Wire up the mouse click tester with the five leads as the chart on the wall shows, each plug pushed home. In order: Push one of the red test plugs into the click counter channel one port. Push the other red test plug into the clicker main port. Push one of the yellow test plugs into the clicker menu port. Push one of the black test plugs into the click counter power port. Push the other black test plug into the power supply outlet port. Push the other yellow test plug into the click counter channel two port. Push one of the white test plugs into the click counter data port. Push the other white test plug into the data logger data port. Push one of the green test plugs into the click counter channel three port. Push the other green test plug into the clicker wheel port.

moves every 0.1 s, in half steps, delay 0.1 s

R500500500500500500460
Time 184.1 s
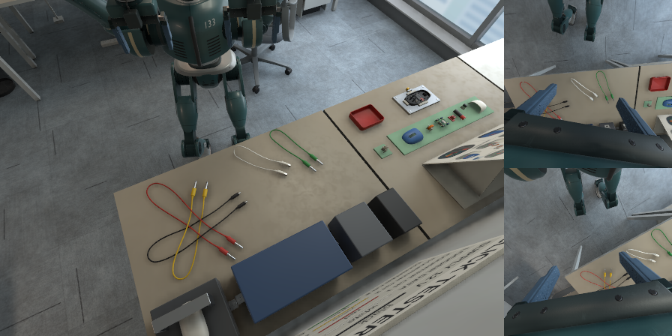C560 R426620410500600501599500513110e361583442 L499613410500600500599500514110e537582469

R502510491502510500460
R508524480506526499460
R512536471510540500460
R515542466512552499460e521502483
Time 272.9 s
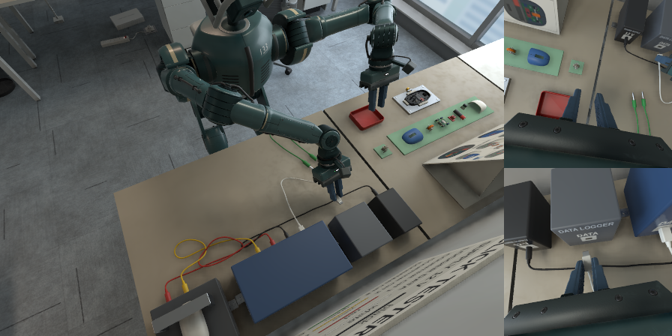C560 R567696329528583451413500450015e481622360 L601663397519590461410499455027e611634487

R501506496500504500500
hold
hold
R500502492504500501500
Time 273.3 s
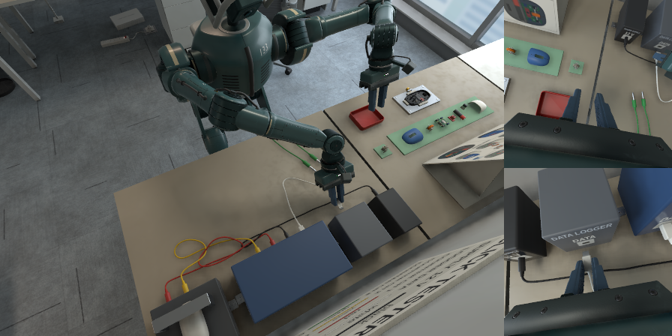C560 R568698327525583450410500456015e483626360 L601663397519590461410499455027e611634487

R499502484507502503500
R500502484
R505500487502500502500
R508500488
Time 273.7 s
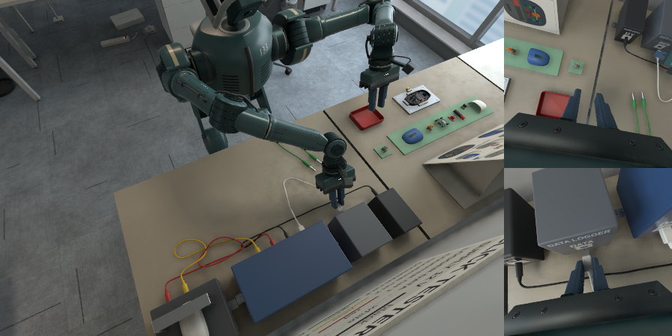C560 R568699324523585452410500457015e484629360 L601663396519590461410499455027e611634487

R507500486
R508500482
R509502477
R509502477
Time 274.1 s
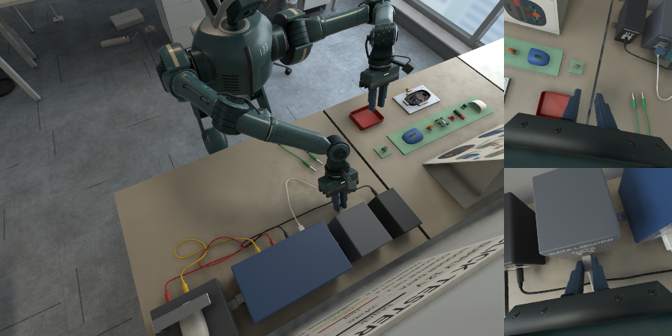C560 R569698322522586453410500457015e486632360 L601663397519590461410499455027e611634487

R507502478
R505502485
hold
R501502494
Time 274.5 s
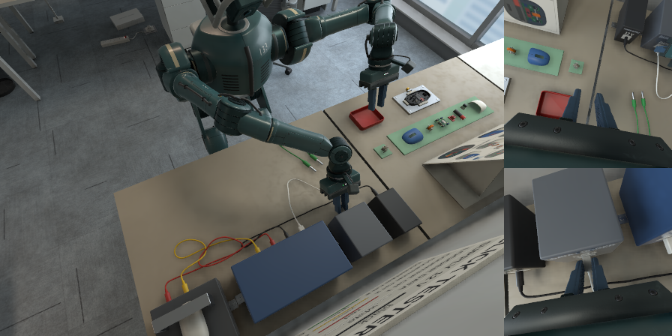C560 R570698321522586454410500457015e486633361 L601663397519590461410499455027e611634487

R498502500
R497502503
hold
hold
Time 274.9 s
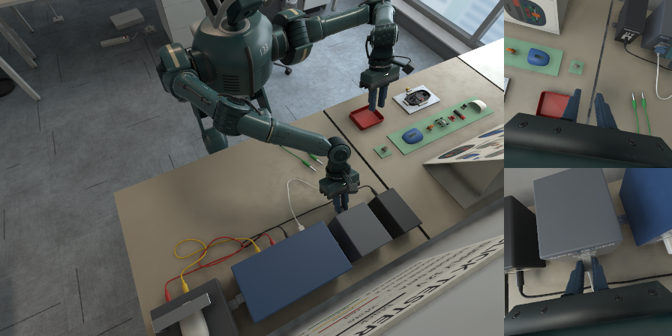C560 R570699321523585452410500456015e485631360 L601663396519590461410499455027e611634487

R497500503502500500512
hold
hold
R500500500
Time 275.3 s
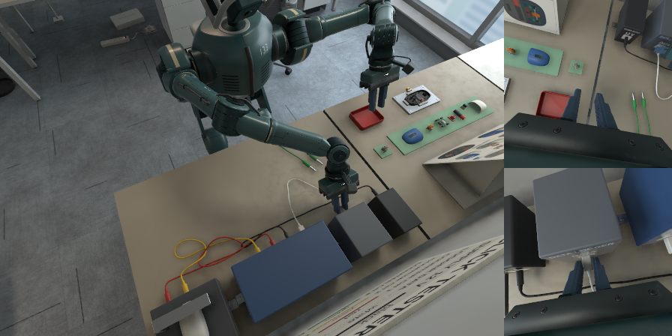C560 R569699321524585453410501456024e485631360 L601663396519590461410499455027e611634487

R500498502
R493478516
R485456534498500500500
R478444558498494500500
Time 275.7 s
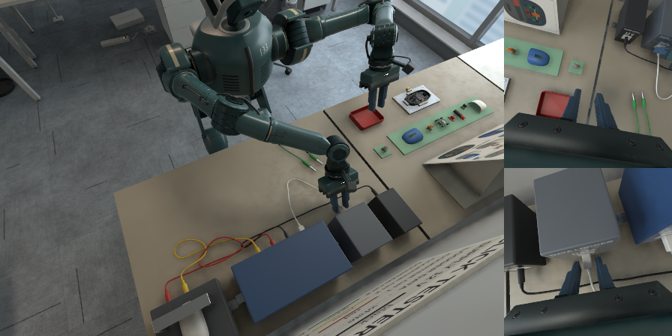C560 R569697323524585453410501456027e484629360 L601663396519590461410499455027e611634487

R470446578498488500500
R467456593498486500500
R467466601500484500500
R466478604500484500500e473446516
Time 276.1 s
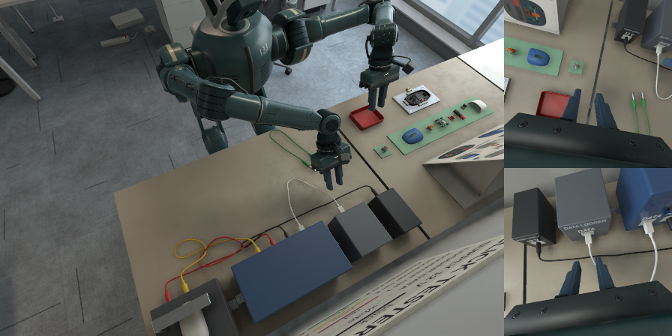C560 R562685339527584453413500450027e476615360 L601663396519590461410499456027e611634487

R464488606498484500500
R464496608498484500500
R466504608500486498500
R466514606500486498500
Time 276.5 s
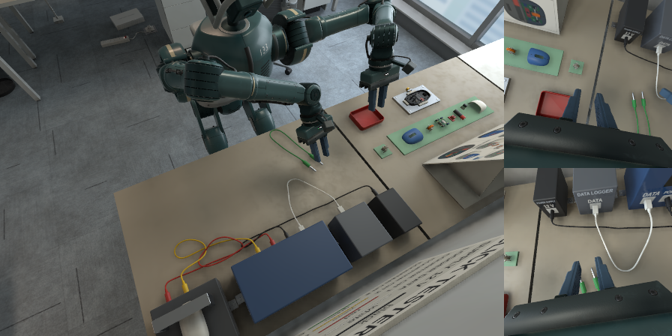C560 R554682362533583455420500440027e471604364 L601663397519590461410499455027e611634487

R468522597500486500500e514482526
R477530573500488500500
R488532546500490500500
R495522522
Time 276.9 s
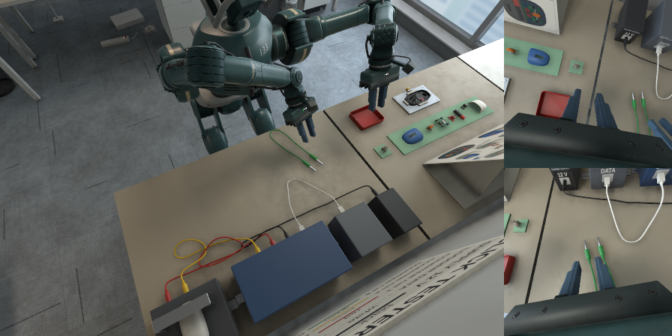C560 R548686382539582458427500432027e474600369 L601663397519590461410499455027e611634487

R497508507
hold
R500500500
R502504500
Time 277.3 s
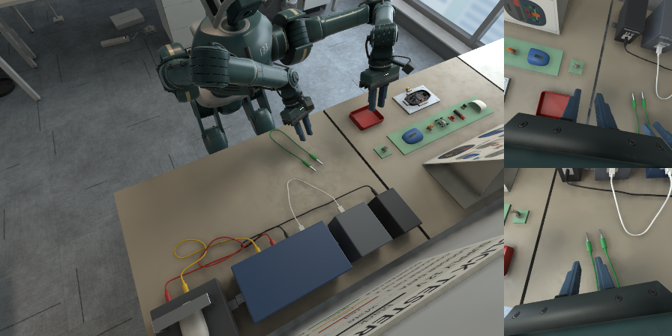C560 R547689385540582459428500430027e475601369 L601663397519590461410499455027e611634487

R508518490
R516536478
R522548469
R524554468
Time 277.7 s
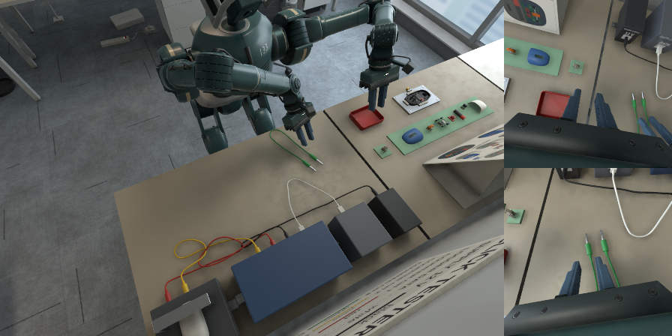C560 R549694382539583460428500430027e477604368 L601663397519590461410499455027e611634487

R523552472
R522546477
R517534482e511538485
R510522488e504534483
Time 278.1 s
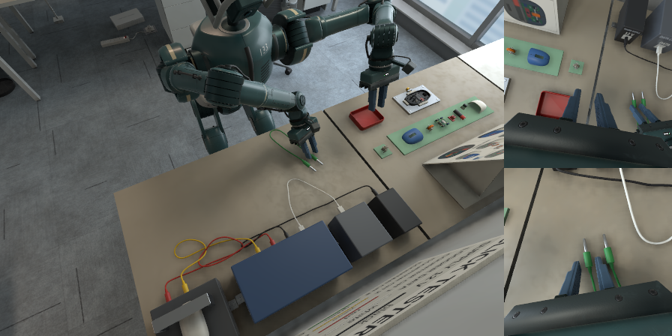C560 R554706376539583460428500430027e482615365 L601663397519590461410499455027e611634487

R505510493500500500500e499520488
Re501510496
hold
hold
R505504493500502500473
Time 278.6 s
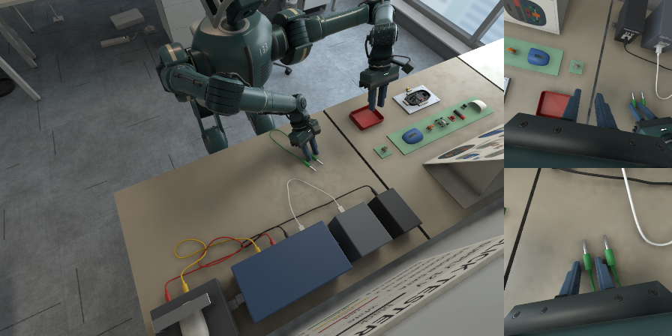C560 R554706376539583460428500430027e482617364 L601663397519590461410499455027e611634487

R505500493
hold
hold
hold
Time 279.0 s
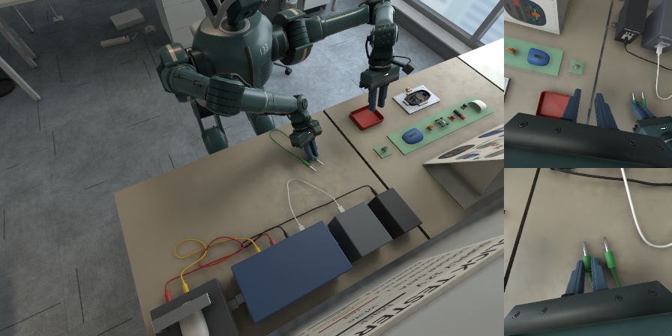C560 R555706375539583459428500431013e482617364 L601663397519590461410499455027e611634487

R500496498
R490470490
R476444475500502500500
R452438449500506500500
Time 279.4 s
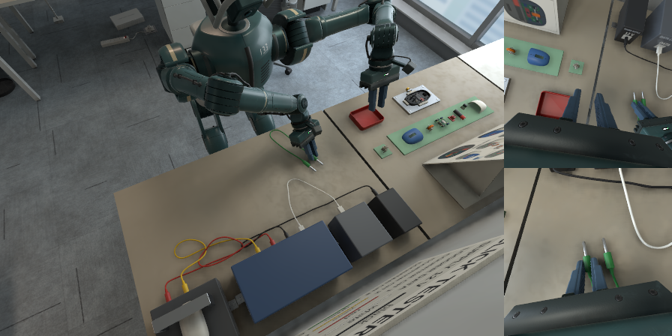C560 R554702373539583459428500431013e477613362 L601663397519590461410499455027e611634487

R432446425500508500500e410458471
R419460413500508500500e397466468
R413470411500508500500e395478470
R412480409500508500500e394488474
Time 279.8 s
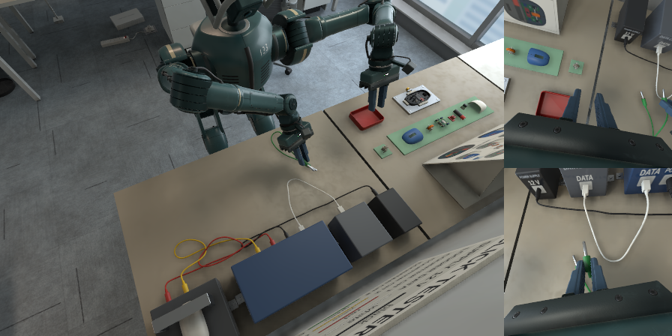C560 R541692359537582457424500435013e461607356 L601663397519590461410499456027e611634487

R412486409500510502500e395496480
R412490407500510502500e397504486
R410494407500510500500e392524483
R410498407500510500500e389548479
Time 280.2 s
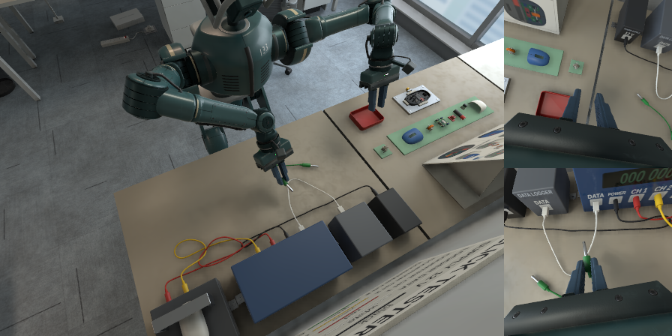C560 R519688336534583455420500441013e431607350 L601663397519590461410499456027e611634487

R411504405498510500500e394560484
R413510404498510500500e404564492
R414516406500512502500e420556501
R422524405500514500500e439556501
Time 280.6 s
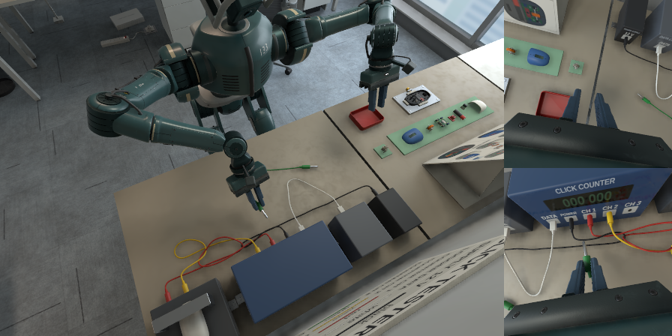C560 R502689317531583453416500446013e414618348 L601663397519590461410499456027e611634487

R434534406500514500500e459552499
R460540421500510500500
R488538443498508500500
R500524471
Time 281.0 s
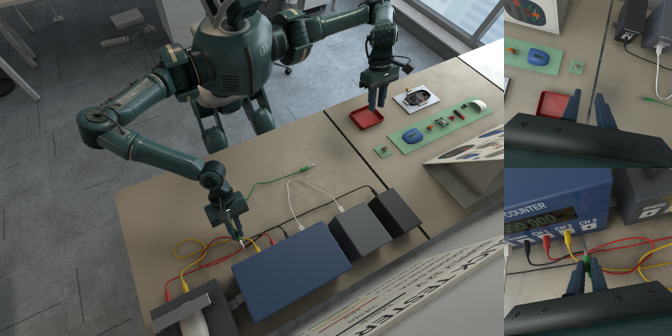C560 R487697296526583451411500454013e406629347 L601663396519590461410499455027e611634487

hold
hold
hold
hold
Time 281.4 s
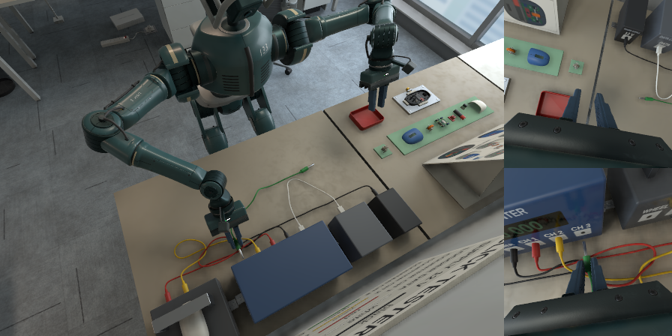C560 R488699294525583449410500456013e407630347 L601663397519590461410499455027e611634487

R505498487
R509498476502500500500
R509500477
R507500484
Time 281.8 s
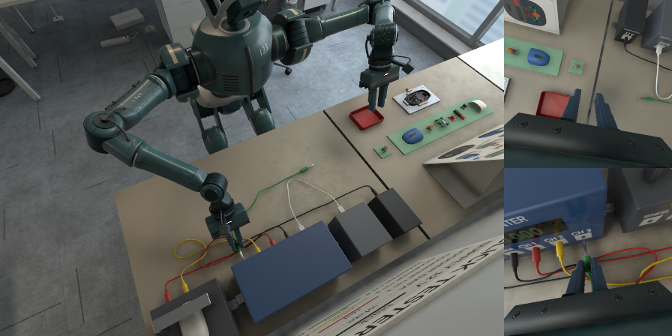C560 R489699290525583450410500456013e409630346 L601663396519590461410499455027e611634487

R508500482
R511500477
R513500477
R513500475
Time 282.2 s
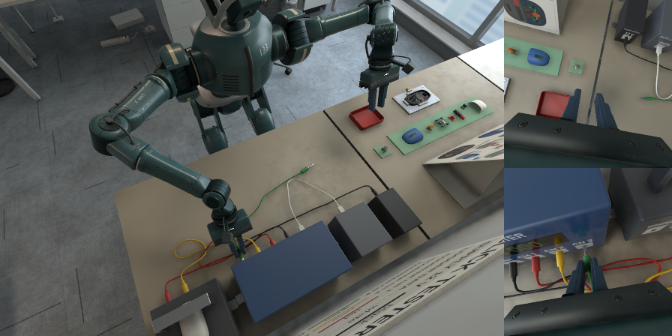C560 R490699287525583450410500456013e412630345 L601663397519590461410499455027e611634487

R511500477
R511500477
R510500479
R509500486
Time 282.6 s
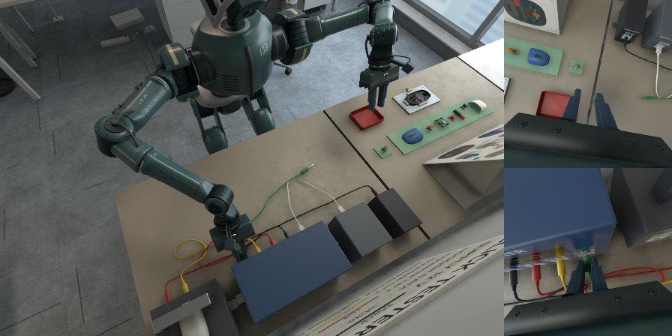C560 R492699283524584451410500456013e415631344 L601663397519590461410499456027e611634487

hold
R506500490
R503500495
R500500502
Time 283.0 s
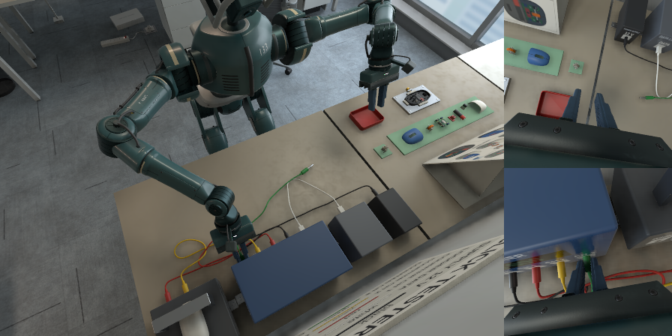C560 R492699283524584451410500456013e415631344 L601663397519590461410499456027e611634487

R499500504e498490502
Re500490502
hold
hold
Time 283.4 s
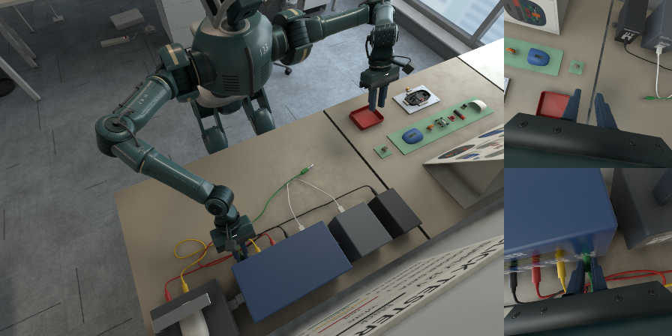C560 R492699283525583450410500456013e415630344 L601663396519590461410499455027e611634487

R501498504500500500514
hold
hold
hold
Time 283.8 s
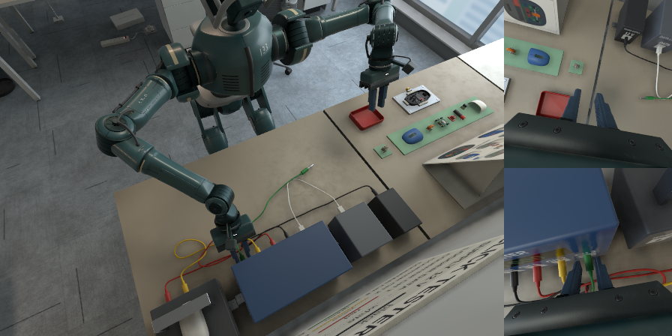C560 R493699283525583450410500456027e415630344 L601663397519590461410499455027e611634487

R496488509
R494466528
R500452545500484500500
R512450557500460500500
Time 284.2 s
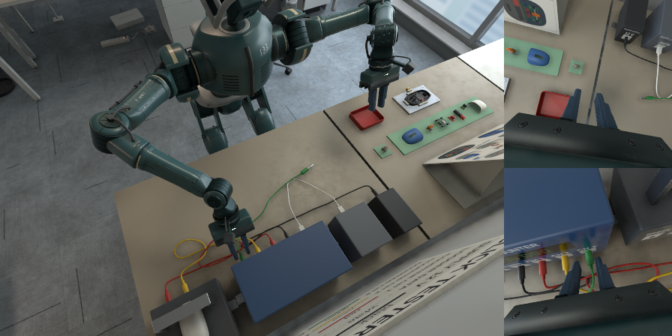C560 R492693289527583451413500451027e410627346 L601663397519590461410499455027e611634487

R524458564500444500500
R534468568500440502500
R542476571500438500500
R549482573500438500500
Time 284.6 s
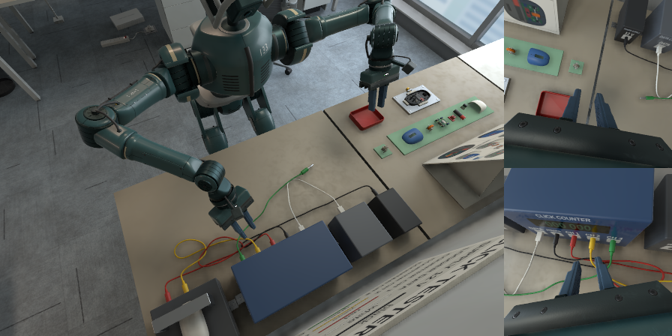C560 R498685302543583465437500422027e405627348 L601663397519590461410499455027e611634487

R551486575500438500500
R556488578500438500500e521500491
R558492579500438500500
R561496583500438500500
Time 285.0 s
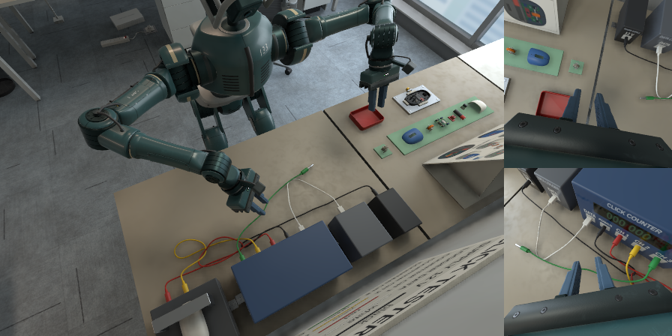C560 R509682319555583488480500402027e406628347 L601663397519590461410499455027e611634487

R563502582500438500500
R565506582500438500500
R562510578500438500500
R559518573500440500500
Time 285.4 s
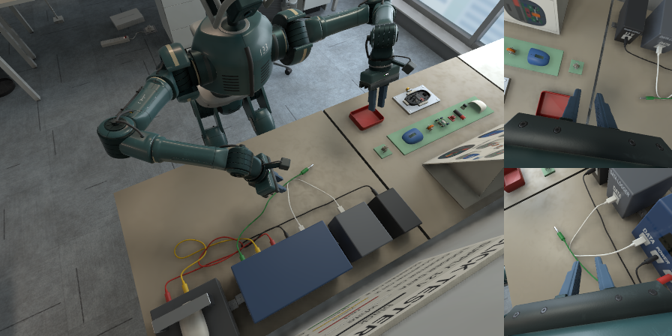C560 R525683340553583518533500406027e422632342 L601663397519590461410499455027e611634487

R548524559502448500500
R531526538502458500500
R515520519500472498500
hold
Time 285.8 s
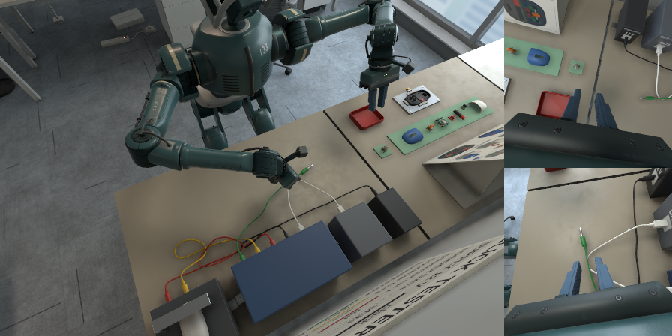C560 R532688349545582534560501420027e432637340 L601663396519590461410499455027e611634487

R500502500
R500500500500500500500
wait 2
R515516513e516496500
R528534527e531502499
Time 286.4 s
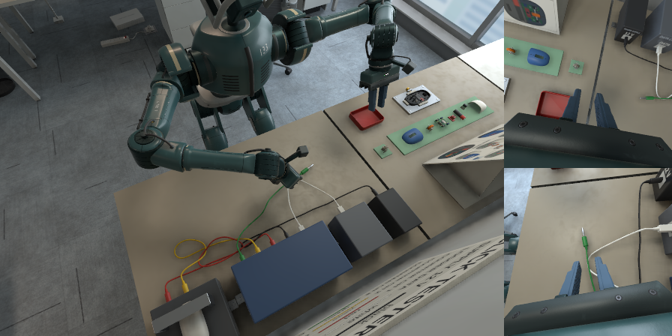C560 R533689349545582535562500422027e435638340 L601663397519590461410499455027e611634487

R538546535e539512500
R539554537498500500500e545520500
R536556533
R531550528500500500500
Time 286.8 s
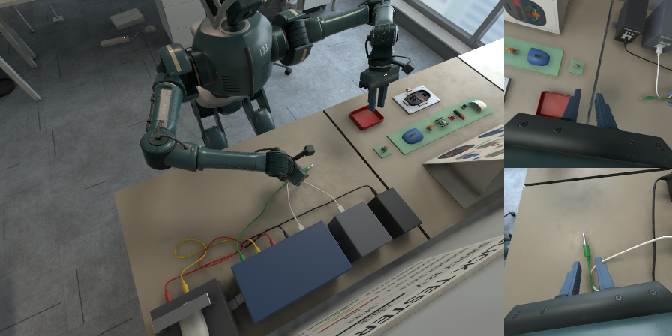C560 R540698356544583535562500422027e441640340 L601663397519590461410499455027e611634487

R522540518
R517528511
R508514507
hold
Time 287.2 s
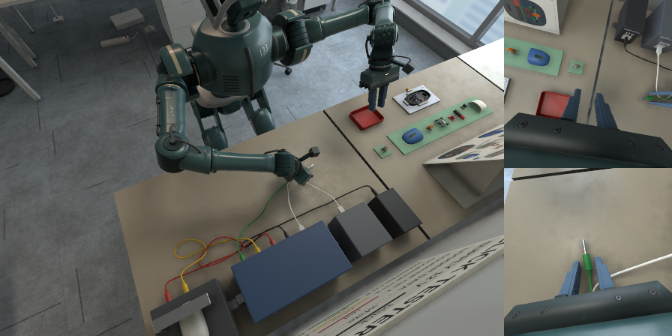C560 R545706361544583535562500422027e447644340 L601663396519590461410499456027e611634487

hold
hold
R503504505500500500473
R505502505
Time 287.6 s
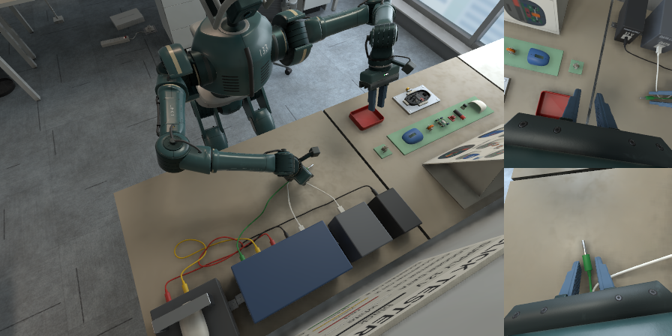C560 R545706361543583535562500422025e448644340 L601663397519590461410499455027e611634487

R505500503
hold
hold
R498496498500502500500
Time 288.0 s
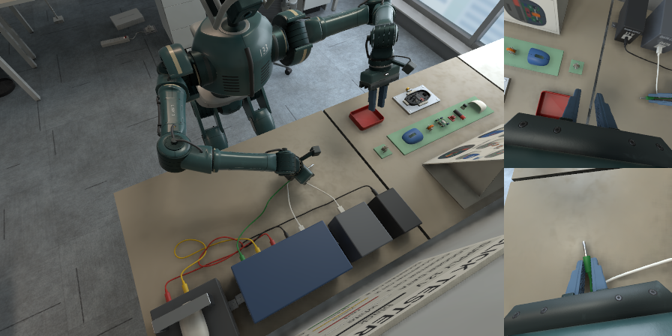C560 R546706361544583535562500422013e448644341 L601663397519590461410499455027e611634487

R487472488500504500500
R472446475500510500500
R445438453500526500500
R419446432500540500500
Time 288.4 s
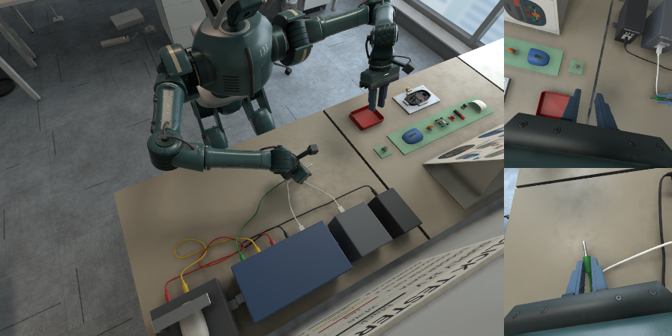C560 R539697355547583530554500416013e439639340 L601663397519590461410499455027e611634487

R407460422500544500500e390462510
R402472419500546500500
R400478418500546500500
R400484418500546500500
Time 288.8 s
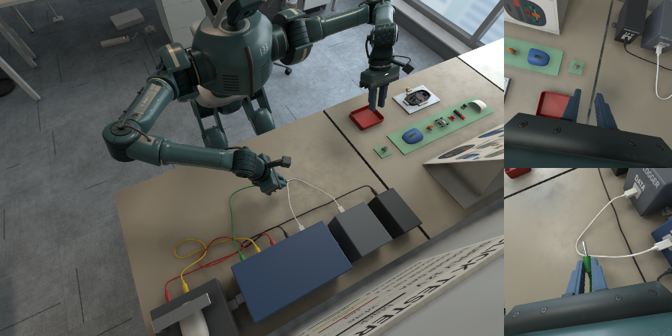C560 R518690337555583511521500402013e414633344 L601663397519590461410499455027e611634487

R399490416500546502500
R398494416500548502500e418496538
R396496417500550500500
R397498414500550500500
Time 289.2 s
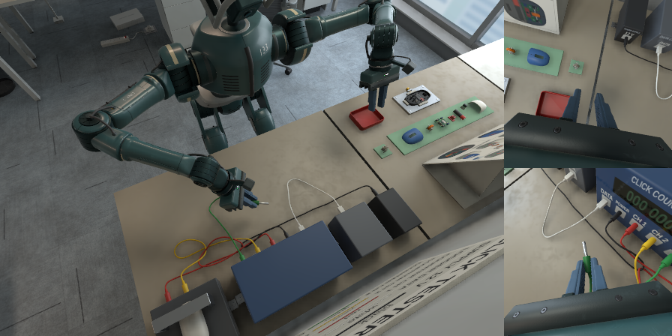C560 R495688318556583491484500401013e395633352 L601663397519590461410499456027e611634487

R397504412500552500500
R397510412500556500500
R399514412500560502500e470506523
R405520412500564502500e483502514
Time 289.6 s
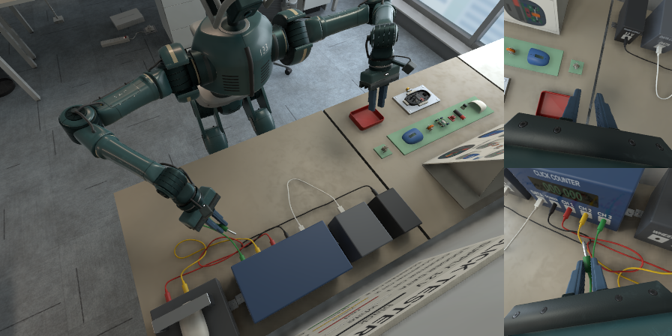C560 R475689301549583472449501414013e386636357 L601663397519590461410499456027e611634487

R423526419498566500500e497502503
R441532429498564500500e510498492
R471532445500548500500
R493532461500532500500
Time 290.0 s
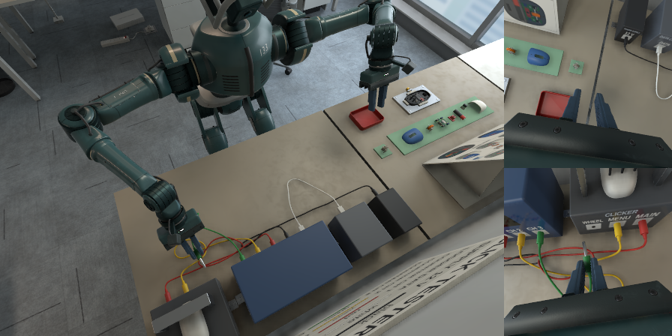C560 R459696283528583452414500450013e387636357 L601663397519590461410499455027e611634487

R501522477498516500500
hold
R502498502500500500500
R502498502
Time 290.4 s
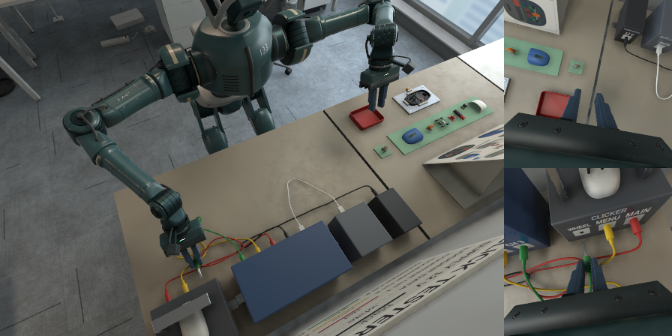C560 R459699280525583449410500456013e389636355 L601663397519590461410499455027e611634487

hold
hold
R503500493505500503500
R505498487509498504500
R507498484507498503500
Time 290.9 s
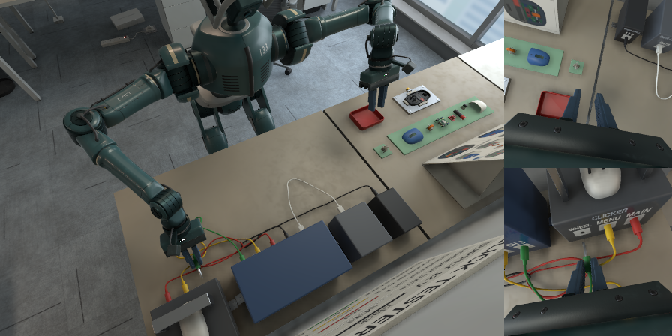C560 R459699280524584451410500456013e390636354 L601663397519590461410499455027e611634487

R507498484502500502500
R507498484
R509500484
R510500481
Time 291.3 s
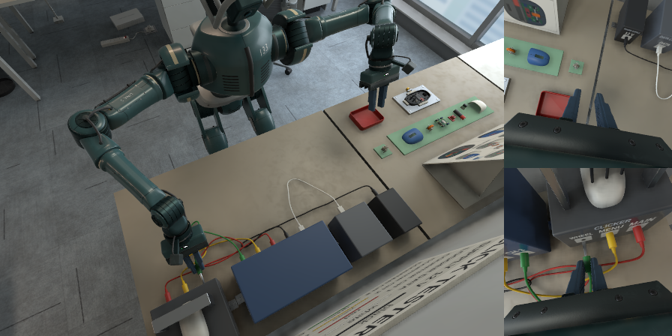C560 R461698276523586454410500456013e394635352 L601663397519590461410499455027e611634487

R511500477
R513498477
R513498475
R516498470
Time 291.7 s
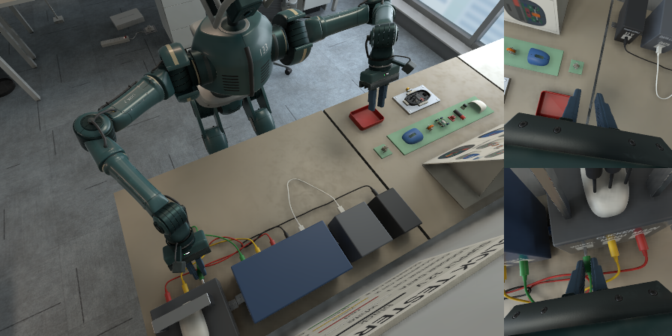C560 R463699273522586455410500456013e398635350 L601663397519590461410499456027e611634487

R517498467
R513494477
R509494484
hold
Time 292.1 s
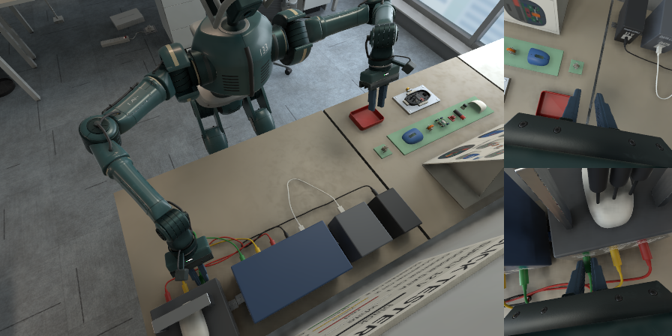C560 R464699269522587455410499456013e402636348 L601663397519590461410499455027e611634487

hold
R503494497
R501494504
R499494504
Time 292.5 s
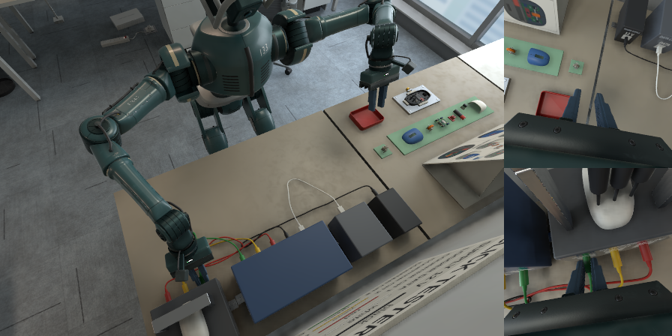C560 R465699269522586454410499456013e402636348 L601663396519590461410499455027e611634487

hold
R501494504
hold
R501494504500498498519
hold
